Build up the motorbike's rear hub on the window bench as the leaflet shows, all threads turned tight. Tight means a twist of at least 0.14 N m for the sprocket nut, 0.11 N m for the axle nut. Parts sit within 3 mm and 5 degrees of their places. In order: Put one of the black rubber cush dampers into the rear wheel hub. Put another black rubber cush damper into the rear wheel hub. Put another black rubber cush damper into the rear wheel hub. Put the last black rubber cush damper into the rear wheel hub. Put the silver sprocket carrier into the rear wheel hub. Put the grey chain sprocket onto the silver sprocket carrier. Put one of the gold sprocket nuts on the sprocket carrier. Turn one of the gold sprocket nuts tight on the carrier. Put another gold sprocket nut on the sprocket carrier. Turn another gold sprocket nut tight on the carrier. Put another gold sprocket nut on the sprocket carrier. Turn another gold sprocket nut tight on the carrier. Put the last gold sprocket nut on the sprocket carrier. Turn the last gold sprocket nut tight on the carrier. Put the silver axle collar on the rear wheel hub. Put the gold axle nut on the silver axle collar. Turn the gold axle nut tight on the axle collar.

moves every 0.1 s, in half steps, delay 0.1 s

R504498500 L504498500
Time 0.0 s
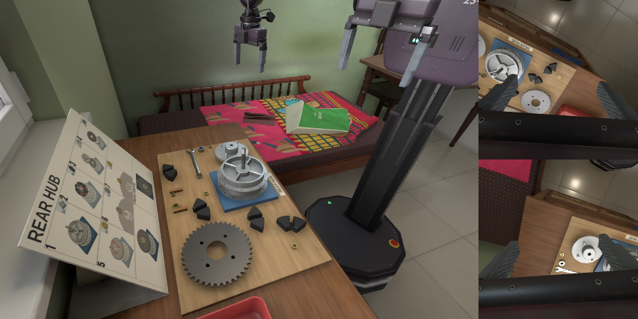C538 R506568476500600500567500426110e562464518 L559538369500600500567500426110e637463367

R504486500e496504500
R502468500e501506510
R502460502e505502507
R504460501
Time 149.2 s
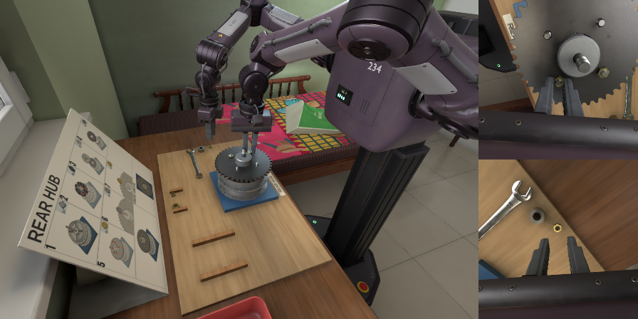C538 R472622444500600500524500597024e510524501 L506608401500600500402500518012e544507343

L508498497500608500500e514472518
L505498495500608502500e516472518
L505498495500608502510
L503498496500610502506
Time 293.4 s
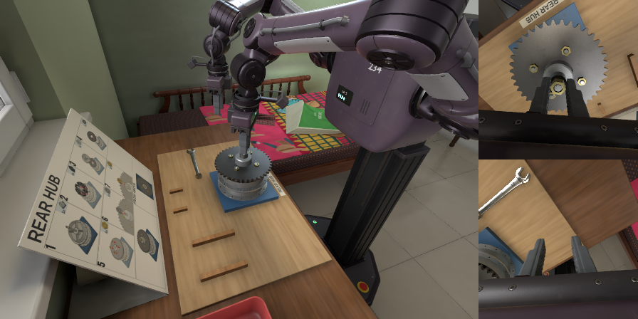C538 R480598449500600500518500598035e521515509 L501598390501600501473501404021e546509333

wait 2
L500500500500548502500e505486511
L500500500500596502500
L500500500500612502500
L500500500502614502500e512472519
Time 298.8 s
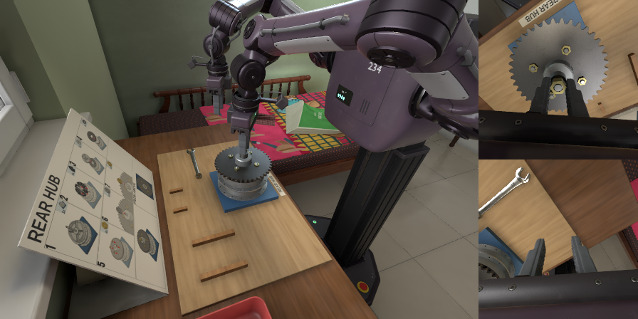C538 R480598449500600500518500598035e521515509 L501599390500600500472500404020e546509333

hold
hold
L502498500500548500500
L502498500500596500500e510478513
L502498500502612502500
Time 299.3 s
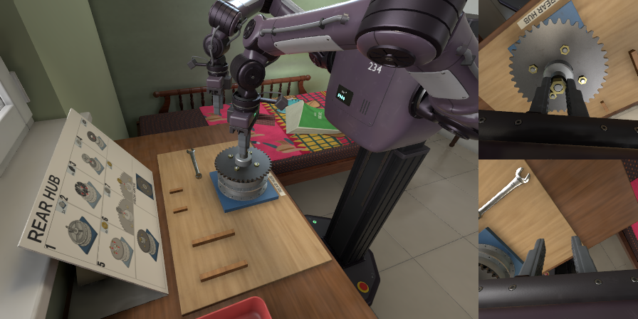C538 R480598449500600500518500598035e521515509 L501599390501600500449501414020e547506335

L502498500502612502500e514472516
L502498500500612502500
L504498500500612502500
L504498498500610502500e515474522
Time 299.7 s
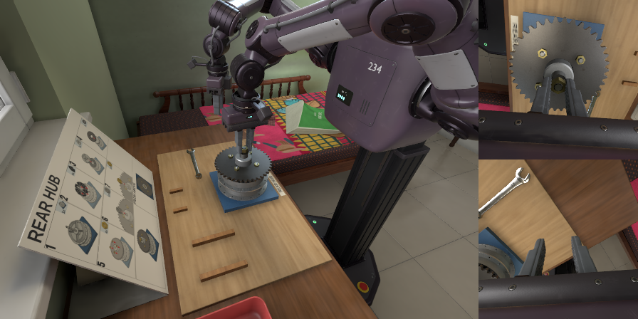C538 R480598449500600500518500598035e521515509 L501599391500600501402501482018e550501338

L504498498500612502500
L504498498500612502500
L504498498500612502500e516476528
L504498498500612502500
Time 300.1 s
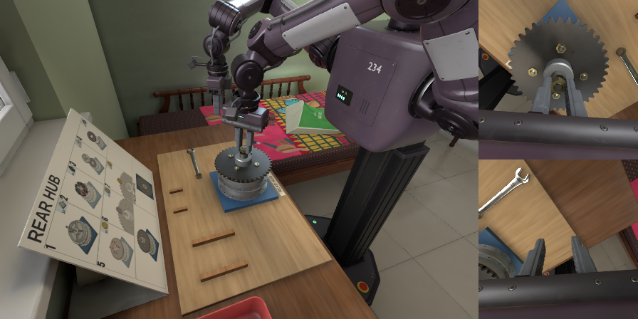C538 R480598449500600500518500598035e521515509 L501599391501600500422500563018e554495343

L504498500500612502500
L504498500500610502500e516480532
L504498500502612502500
L504498500502612502500e508492519
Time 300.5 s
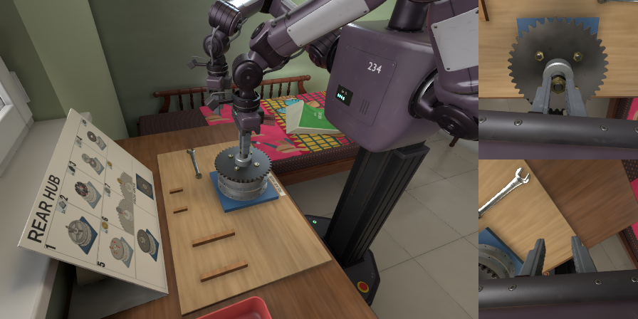C538 R480598449500600500518500598035e521515509 L501599390500600500497500600018e558490349

L504498500500612500500e499500506
L504498500500612500500e494504499
L504498500502612500500e494506497
L504498500502612500500e498502502
